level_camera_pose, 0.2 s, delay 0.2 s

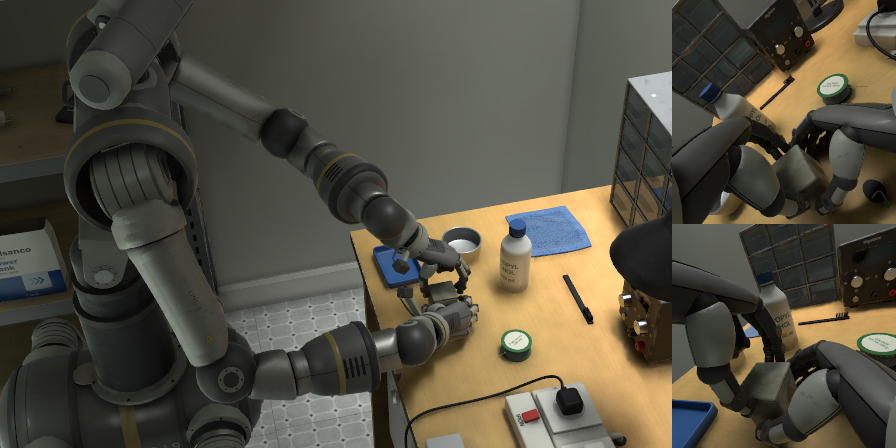R 113 1321 1288, -15 55 82, 98 0 18, 54, tips 13 5 105, 18 72 105, 3 71 105, -10 72 102, -23 72 91. L 110 1291 1297, 0 100 -3, -98 0 -19, 47, tips 13 -10 105, 20 -69 105, 5 -68 105, -8 -34 55, -18 -32 50. Camera 1352, -4 65 76, 100 6 0
R528830572485555582598500518054t500500500i500500500m500500500r500500500l500500500 L528823574500600497402500481047t500500500i500500500m500500500r500500500l500500500

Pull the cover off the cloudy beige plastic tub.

R528830572485555582598500518042t500505500i500492500m500492500r500492500l500490500 L528823574500600497402500481031t500494500i500505500m500503500
